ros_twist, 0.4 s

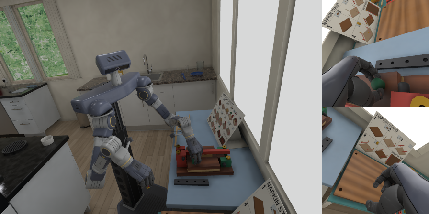R 414 -359 242, 0 0 -100, 99 17 0, 18, tips 15 24 125, 16 69 125, 7 44 74, -10 40 66, -22 39 59. L 505 5 94, 0 1 -100, -80 60 1, 21, tips 17 -33 123, 23 -69 126, 5 -68 125, -10 -40 61, -21 -39 55. Base. Camera 820 -789 887, -48 76 -43, 87 47 -13

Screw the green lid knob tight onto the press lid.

right_twist: {linear: {x: 0.000, y: 0.000, z: 0.000}, angular: {x: 0.00, y: 0.00, z: 0.00}}
right_gripper: {position: 0.018}
right_thumb: {thumb_x: 0.000, thumb_y: 0.000, thumb_z: 0.000}
right_index: {index_x: 0.000, index_y: 0.000, index_z: 0.000}
right_middle: {middle_x: 0.000, middle_y: 0.000, middle_z: 0.000}
right_ring: {ring_x: 0.000, ring_y: 0.000, ring_z: 0.000}
right_little: {little_x: 0.000, little_y: 0.000, little_z: 0.000}
left_twist: {linear: {x: 0.005, y: 0.001, z: 0.001}, angular: {x: -0.02, y: 0.01, z: -2.08}}
left_gripper: {position: 0.004}
left_thumb: {thumb_x: -0.005, thumb_y: -0.001, thumb_z: 0.000}
left_index: {index_x: 0.001, index_y: 0.005, index_z: -0.002}
left_middle: {middle_x: 0.000, middle_y: 0.000, middle_z: 0.000}
left_ring: {ring_x: 0.000, ring_y: -0.002, ring_z: -0.005}
left_little: {little_x: -0.003, little_y: -0.003, little_z: -0.007}
cmd_vel: {linear: {x: 0.000, y: 0.000}, angular: {z: 0.000}}
